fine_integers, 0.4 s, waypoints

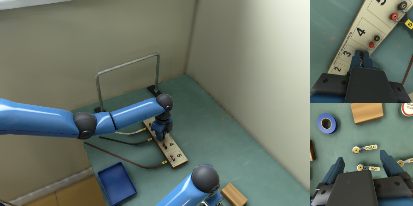R 597 -288 93, 29 -4 -96, -10 -100 1, 94. L 676 47 37, 0 -1 -100, -98 -18 0, 11. Camera 210 -399 888, 49 52 -70, 76 -64 5
59688,-28801,9331,30788,-1492,4635,9400,67617,4723,3722,24112,-20069,64,1075

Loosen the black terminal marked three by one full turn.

59662,-28805,9352,30786,-1495,4639,9400,68230,5213,3682,29523,-10737,54,2574
